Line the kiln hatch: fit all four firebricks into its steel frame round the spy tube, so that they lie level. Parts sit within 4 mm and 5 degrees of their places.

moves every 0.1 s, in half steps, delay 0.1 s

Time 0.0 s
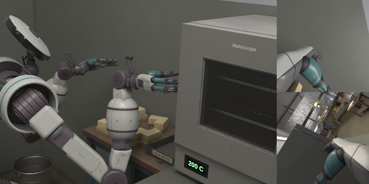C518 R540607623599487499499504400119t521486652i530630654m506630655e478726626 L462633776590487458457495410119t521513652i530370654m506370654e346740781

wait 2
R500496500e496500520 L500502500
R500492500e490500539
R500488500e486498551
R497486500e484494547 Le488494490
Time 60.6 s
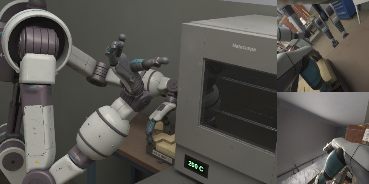C518 R503559518550445433414457472119t521486652i530630654m506630655e422683544 L529694665512598484577501564093t522498654i530384655m506385655e452638742

L497508500
L500506500
L500502500
hold
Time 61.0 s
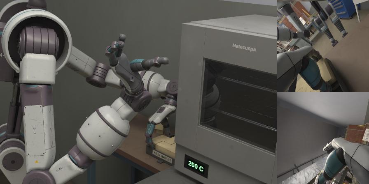C518 R503559518550445433414457472119t521486652i530630654m506630655e422683544 L529696665512598484577501564093t522498654i530385655m506386655e451639741

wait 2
L500500500500500500500t500486501i500509501m500505500
L500498500t500501500i500501500m500501500
Li500499500m500499500
L500496500
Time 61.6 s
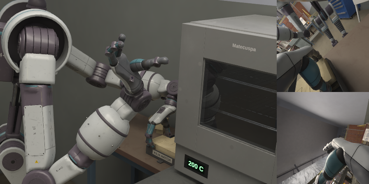C518 R503559518550445433414457472119t521486652i530630654m506630655e422683544 L529696665511598484577501564094t522499654i530384655m506385655e451639741

L500484500t500499500i500499500m500499500
L499470502500498500500t500501500i500499500m500499500
L499452504500486500500t500504500i500495500m500495500
L498442512503472500500t500508500i500492500m500491500
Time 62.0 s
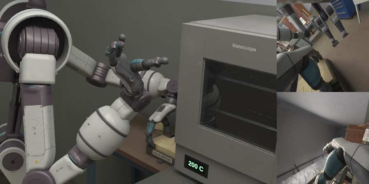C518 R503559518550445433414457472119t521486652i530630654m506630655e422683544 L529693665512598485577501564098t522501654i530382655m506384655e451639742

L500440528503454500500t500506500i500495500m500493500e466490552
L500446547503442500500e450490565
L498464567503436500500
L499480578503434500500
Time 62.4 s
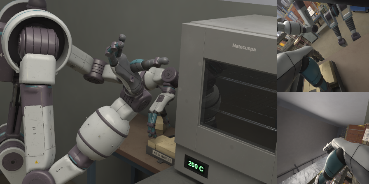C518 R503559518550445433414457472119t521486652i530630654m506630655e422683544 L529682670515598491556499583112t522508654i530375655m506376655e445637751

L501496582503434500500
L503498584503434500500
L503498584503434500500
L503500584503434500500
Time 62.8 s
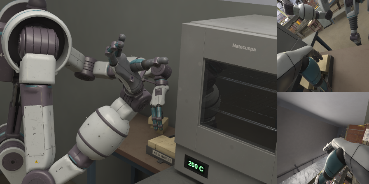C518 R503559518550444433414457472119t521486652i530630654m506630655e422683544 L529680686517599502513496599112t522508654i530376655m506375655e431637762

L503502584504434501500
L503500584504434501500
L504498582503434503500
L504500582503434503500
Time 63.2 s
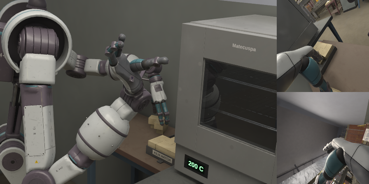C518 R503559518550444433414457472119t521486652i530630654m506630655e422683544 L530680704512599512467493594112t522508654i530376655m506375655e418636770

L504504582503436503500
L505508578503440503500
L503516568502446501500
L503522558502452501500
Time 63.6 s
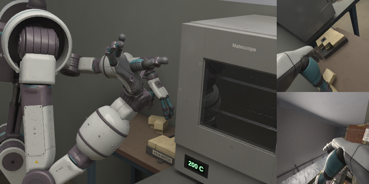C518 R503559518550445433414457472119t521486652i530630654m506630655e422683544 L530680720503599516429490570112t522508654i530376655m506375655e409635774

L502528547503458503500
L503528537503464503500
L501528527502472501500
L502526520502478501500
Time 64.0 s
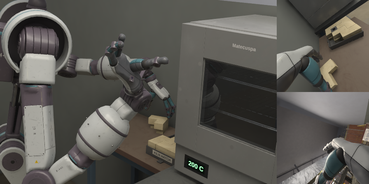C518 R503559518550445433414457472119t521486652i530630654m506630655e422683544 L530685730496598517412489545112t522508654i530376655m506375655e405637774

L501516511
hold
hold
L500502500500500500500
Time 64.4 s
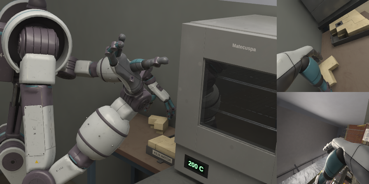C518 R503559518549445433414457472119t521486652i530630654m506630655e422683544 L530688733494598517408488536112t522508654i530376655m506375655e404639773

hold
L500508500
L501518498501500498500
L500530497
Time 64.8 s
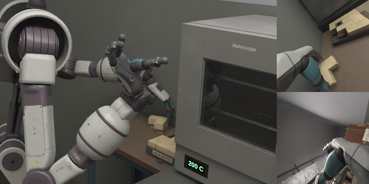C518 R503559518549445433414457472119t521486652i530630654m506630655e422683544 L530689733494598517408488536112t522508654i530376655m506375655e404639773

L501534498
L500530500501498498500
L500524500
L498516499
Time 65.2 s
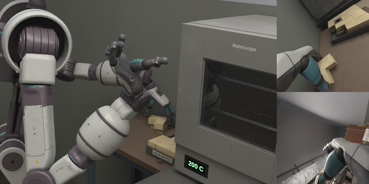C518 R503559518550445433414457472119t521486652i530630654m506630655e422683544 L530695733494598518407488535112t522508654i530376655m506375655e403642772

hold
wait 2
Li500502500
Lt500497500i500505500m500504500
hold
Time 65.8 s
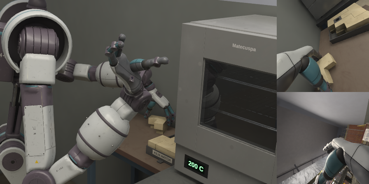C518 R503559518550445433414457472119t521486652i530630654m506630655e422683544 L530697733495598518407489535111t522508654i530377655m506376655e403642771

Lt500497500i500504500
Lt500497500i500504500m500504500
Lt500497500i500504500
Lt499497500i500499500m500504500
Lt499497500m500504500
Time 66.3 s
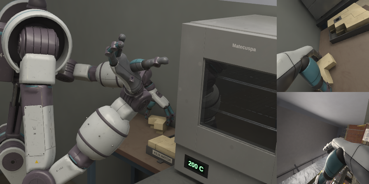C518 R503559518550445433414457472119t521486652i530630654m506630655e422683544 L530697733495598518407488535099t522502654i530382655m506383655e403642771

Lm500504500
Lt500497500i500504500m500501499
Lt500486501i499512501m500504499
Lt501475501i499518501m500508499
Lt501472501i499518501m500510500
Lt501471500i500519501m500511500
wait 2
L501486498
L501468498500496500500e506486508
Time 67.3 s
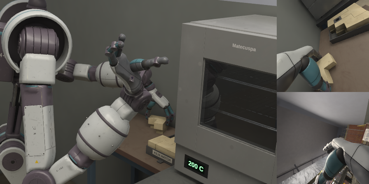C518 R503559518550445433414457472119t521486652i530630654m506630655e422683544 L530697733495598518407489535093t522498654i530385655m506384654e403642771

L504446498500484500500
L504428493500472500500
L509420474500460500500
L517416452500452500500
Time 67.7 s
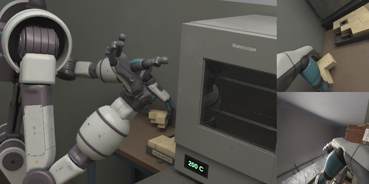C518 R503559518549445433414457472119t521486652i530630654m506630655e422683544 L531686732492598517403488523093t522498654i530385655m506384655e404640772

L528434424500448500500
L536458405502446501500
L539482395502446501500
L539492392502446501500
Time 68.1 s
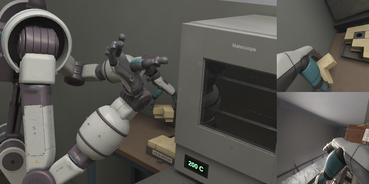C518 R503559518549445433414457472119t521486652i530630654m506630655e422683544 L536675717486598512402488487093t522498654i530385655m506384655e418645763

L538496396502448501500e591530402
L536498399500450500500e586522402
L531502411503456500500
L527502421503460500500
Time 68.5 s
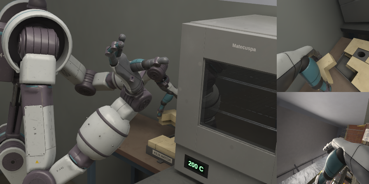C518 R503559518549445433414457472119t521486652i530630654m506630655e423683544 L543675696482598505413487453093t522498654i530385655m506384655e436651744

L523504433503466500500
L521508442500472500500e544494448
L515510455500480500500e538480477
L513508469501484498500e534474494
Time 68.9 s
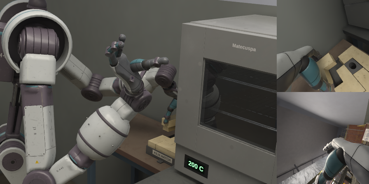C518 R503559518549445433414457472119t521486652i530630654m506630655e423683544 L548676684481598502426487434093t522498654i530385655m506384655e447653729

L506506484e520484498
Le507494501
L498494499500500500500
L498496499
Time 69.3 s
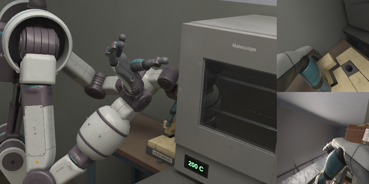C518 R503559518549445433414457472119t521486652i530630654m506630655e423683544 L549677680482598502429488430093t522498654i530385655m506384655e451650728

hold
hold
L501502498500502500500e502494507
L501508498e505488512
L501514498e504486517
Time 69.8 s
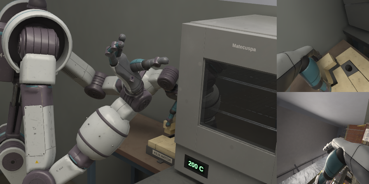C518 R503559518550445433414457472119t521486652i530630654m506630655e422683544 L549678680481598502429488431093t522498654i530385655m506384655e451649728

L498518499e501490514
L498522499e498496509
L500522500
L500520500
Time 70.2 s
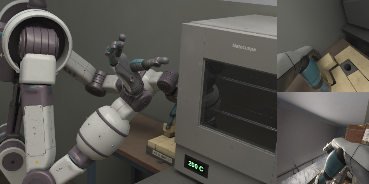C518 R503559518550445433414457472119t521486652i530630654m506630655e423683544 L549682680481598502429487431093t522498654i530385655m506384655e451647731

L501514498
hold
L500500500
hold
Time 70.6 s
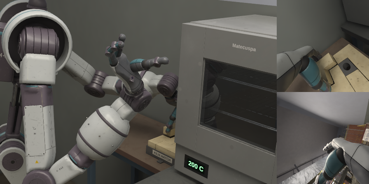C518 R503559518550445433414457472119t521486652i530630654m506630655e422683544 L549685680481598502429487431093t522498654i530385655m506384655e451648730

hold
L498500499503502500500
hold
L500504500
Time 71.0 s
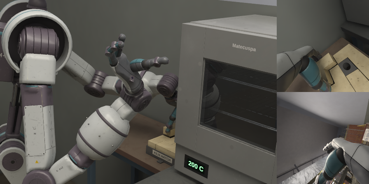C518 R503559518550445433414457472119t521486652i530630654m506630655e422683544 L549685680481598503428488431093t522498654i530385655m506384655e451648730

L500506500
L500512500
L500514500
L500516500
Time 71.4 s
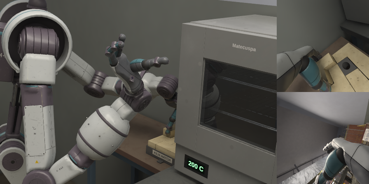C518 R503559518550445433414457472119t521486652i530630654m506630655e422683544 L549687680481598503428488431093t522498654i530385655m506384655e450649730

L500516500
L500512500
L500508500
L500506500
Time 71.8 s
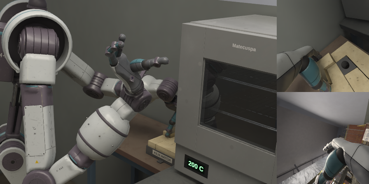C518 R503559518550445433414457472119t521486652i530630654m506630655e422683544 L549691680481598503428488431093t522498654i530385655m506384655e449650730

L500506500
hold
hold
Lt501476500i499517500m499510500
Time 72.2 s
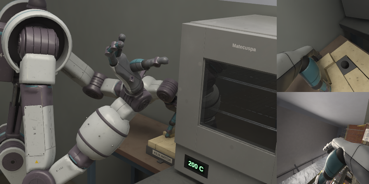C518 R503559518550445433414457472119t521486652i530630654m506630655e422683544 L549692680481598502428488432093t521498654i530385655m506384655e449650729

Lt501484500i499512500m499507500
Lt500489500i500509500m500505500
Lt500492501i500506501m500504500
Lt500494501i500504501m500503500
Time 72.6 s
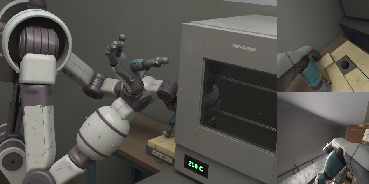C518 R503559518550445433414457472119t521486652i530630654m506630655e422683544 L549692680481598502428487431094t521499653i530385654m506384655e449650729

Lt500495501i500503501m500502500
Lt500497500i500503500
Li500502500m500502500
Lt500498500
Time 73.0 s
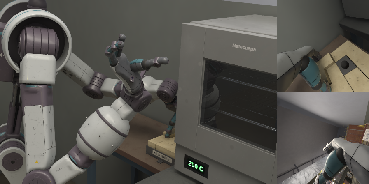C518 R503559518550445433414457472119t521486652i530630654m506630655e422683544 L549692680481598502428488431096t521500653i530384655m506384655e449650729

hold
Lt500499500
L498500499i500501500m500501500
Lt500499500i500499500m500499500
L498498499t500501500
hold
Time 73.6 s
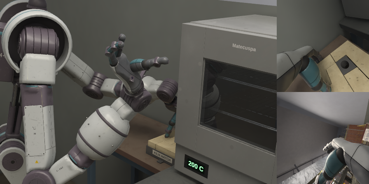C518 R503559518550445433414457472119t521486652i530630654m506630655e422683544 L549692680481598503428488431096t521500653i530384655m506384655e449651729

L500492500t500502500i500499500m500499500
L500480500t500502500i500498500m500498500
L500460500t500505500i500495500m500495500
L500444500t500507500i500493500m500492500
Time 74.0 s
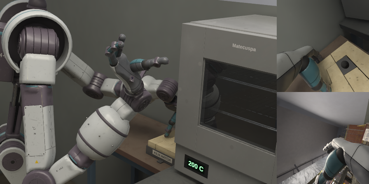C518 R503559518550445433414457472119t521486652i530630654m506630655e422683544 L549690680481598503428488432100t521502653i530382655m506382655e449650730

L489428501t500509499i500492500m500490500e515478513
L470420501t501507499i500493499m500492500e509478521
L448424500e497482529
L429440500e500454562
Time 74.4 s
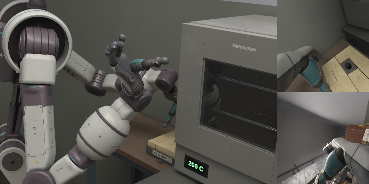C518 R503559518550445433414457472119t521486652i530630654m506630655e422683544 L547677680482598503428489432119t521512652i530372654m506371655e451647732

L419460500t500501500e505422590
L421474504e506408595
L429482503e503422574
L438486502e500438555
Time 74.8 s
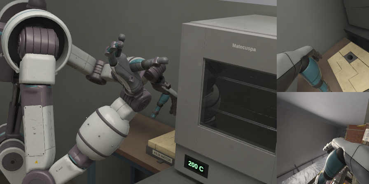C518 R503559518549444433414457472119t521486652i530630654m506630655e422683544 L532667680483598504428490432119t522514652i530370653m506370655e451634747

L449488501e499452541
L457490501e498462530
L470494501e499474517
hold
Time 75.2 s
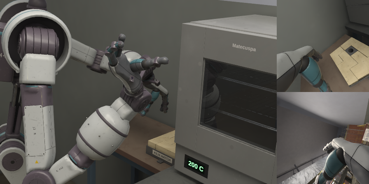C518 R503559518549445433414457472119t521486652i530630654m506630655e422683544 L521665680482598503428489431119t522514652i530370653m506370655e451624756

hold
hold
hold
hold
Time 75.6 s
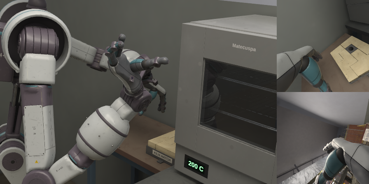C518 R503559518550445433414457472119t521486652i530630654m506630655e422683544 L519665680481598503428488431119t522514652i530370653m506370655e450623757

hold
hold
hold
hold
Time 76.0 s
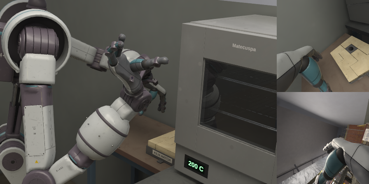C518 R503559518549445433414457472119t521486652i530630654m506630655e422683544 L519665680481598503428488431119t522514652i530370653m506370655e450623757

hold
hold
hold
hold
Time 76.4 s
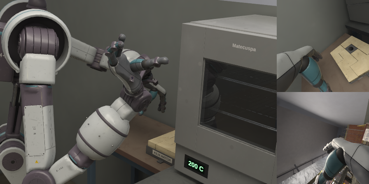C518 R503559518550445433414457472119t521486652i530630654m506630655e422683544 L519665680481598503428488431119t522514652i530370653m506370655e450623757

done
